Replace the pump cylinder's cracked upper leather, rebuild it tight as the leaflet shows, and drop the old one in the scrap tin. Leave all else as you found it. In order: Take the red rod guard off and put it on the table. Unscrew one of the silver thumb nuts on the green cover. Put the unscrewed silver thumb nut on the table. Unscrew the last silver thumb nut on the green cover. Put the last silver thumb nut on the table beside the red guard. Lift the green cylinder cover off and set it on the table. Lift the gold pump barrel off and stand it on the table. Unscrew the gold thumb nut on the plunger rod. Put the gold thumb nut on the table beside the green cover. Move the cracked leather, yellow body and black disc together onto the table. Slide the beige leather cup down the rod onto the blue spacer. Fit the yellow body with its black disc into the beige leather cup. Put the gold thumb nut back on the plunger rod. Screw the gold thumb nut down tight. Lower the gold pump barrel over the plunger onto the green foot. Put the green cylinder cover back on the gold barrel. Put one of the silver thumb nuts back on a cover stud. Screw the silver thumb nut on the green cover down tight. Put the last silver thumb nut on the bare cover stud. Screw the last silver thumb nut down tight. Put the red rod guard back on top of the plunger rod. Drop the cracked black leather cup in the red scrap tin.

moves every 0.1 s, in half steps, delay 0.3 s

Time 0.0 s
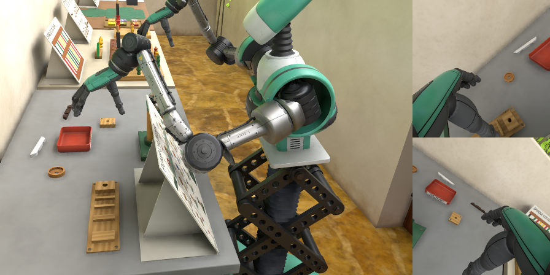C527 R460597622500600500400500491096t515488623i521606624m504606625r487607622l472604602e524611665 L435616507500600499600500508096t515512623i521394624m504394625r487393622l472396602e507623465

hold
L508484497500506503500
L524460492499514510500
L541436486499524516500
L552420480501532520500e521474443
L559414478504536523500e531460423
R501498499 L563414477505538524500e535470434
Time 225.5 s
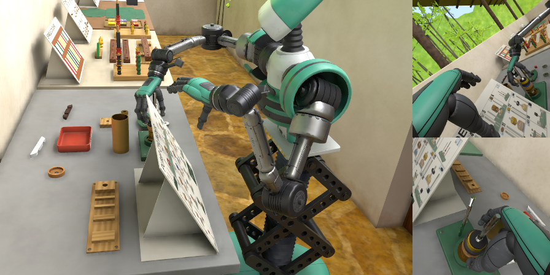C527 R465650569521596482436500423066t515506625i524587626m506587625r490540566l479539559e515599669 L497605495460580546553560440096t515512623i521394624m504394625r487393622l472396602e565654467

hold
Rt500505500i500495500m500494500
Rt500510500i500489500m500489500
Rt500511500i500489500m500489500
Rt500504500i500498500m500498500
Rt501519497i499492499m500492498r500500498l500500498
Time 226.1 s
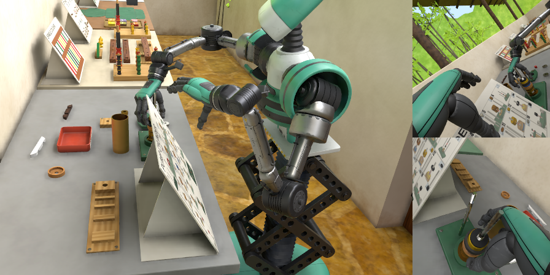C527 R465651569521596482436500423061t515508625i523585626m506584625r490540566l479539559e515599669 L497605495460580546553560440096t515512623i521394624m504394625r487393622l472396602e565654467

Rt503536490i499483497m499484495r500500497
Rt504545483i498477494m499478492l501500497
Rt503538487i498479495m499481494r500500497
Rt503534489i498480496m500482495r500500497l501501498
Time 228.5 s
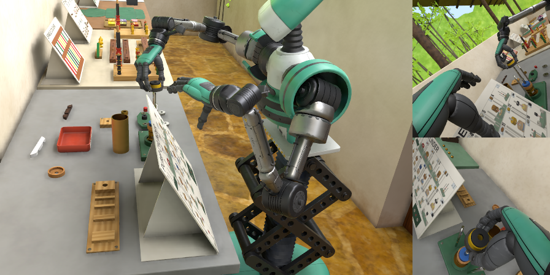C527 R465620569521596482435500424045t515516624i524576625m506575625r490543556l478541551e514591668 L497605495460580546553560440096t515512623i521394624m504394625r487393622l472396602e565654467

R454492520t501521497i499490499m500491498r500501499l500500499e491492489
R434524529500498503500t501520497
R425552534502500504500t501518497l500501499
R427570533t501514497i499491498m501493498
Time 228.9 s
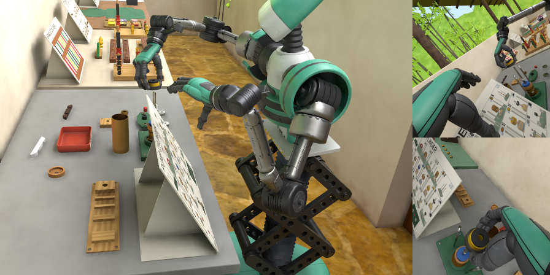C527 R461618571521596482435500424044t516517624i524577625m506575625r490542557l479541552e513590667 L497605495460580546553560440096t515512623i521394624m504394625r487393622l472396602e565654467

R433576528500500503500t501511498i499493499m501494499
R440584526t501508499i499495499m501496499
R448588523500500503500m500496499
R457592520t501510499e488526486
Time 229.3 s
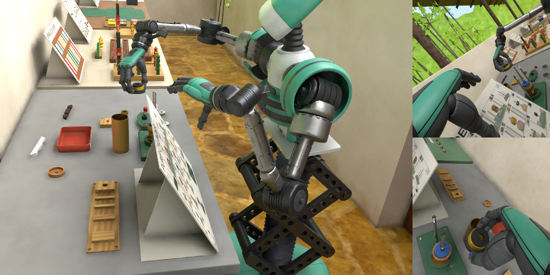C527 R446630578520596483436500423044t515517624i524576625m506575625r490543556l478542551e510595664 L497605495460580546553560440096t515512623i521394624m504394625r487393622l472396602e565654468

R464594515t501513498i499494499m500495498
R472596512502502504500t501515497i499493499m500494498
R482590508t501516497i499492499
R492580506t501516498m500493499
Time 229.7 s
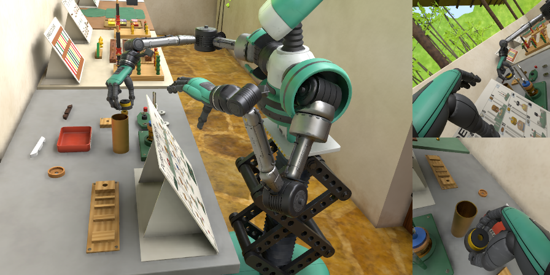C527 R435650583519597483436499423045t515516624i524576625m506575625r490543556l478542551e507602661 L497605495460580545553560440096t515512623i521394624m504394625r487393622l472396602e565655467

R497564503t501517498i499491499
R500548500
R500536500500500500500t501515498
R500526500t501511498i499493499m500494498e497504494
